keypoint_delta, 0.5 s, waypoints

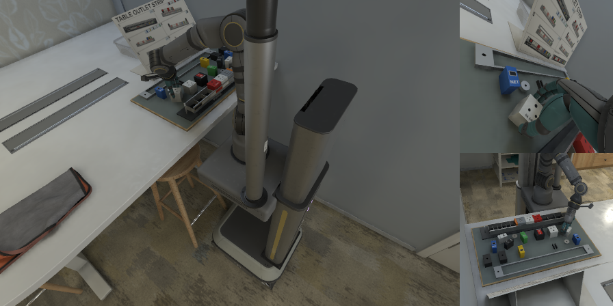R -273 553 820, 0 100 0, -2 0 100, 55, tips 12 5 104, 17 73 105, 3 73 105. Base. Camera 1607, -5 77 64, 100 6 0

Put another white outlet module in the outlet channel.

R500500500499500527501500473t500508500i500492500m500492500
